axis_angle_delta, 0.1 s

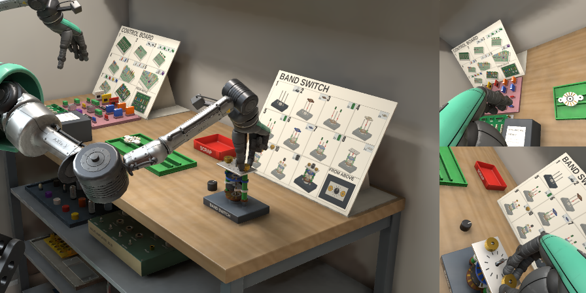R 318 -671 974, 1 0 -100, 100 9 1, 12, tips 18 33 124, 23 59 125, 5 61 125, -10 42 56, -22 42 51. L 506 -66 1128, 0 0 -100, -100 0 0, 96, tips 15 12 123, 21 -106 124, 4 -106 125, -13 -107 122, -28 -104 102. Base. Camera -989 -1151 1525, 87 36 -34, 39 -92 1

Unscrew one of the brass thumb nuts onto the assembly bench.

right position: 0.0 -0.1 0.0; rotation: 0.00 0.06 -1.00 8.6; gripper: 1.3; thumb: 0.0 -0.1 0.0; index: 0.0 0.2 0.0; middle: 0.0 0.1 0.0; ring: 0.0 0.0 0.1; little: 0.1 -0.1 0.0
left position: 0.0 0.0 0.0
base: 0.0 0.0 0.0
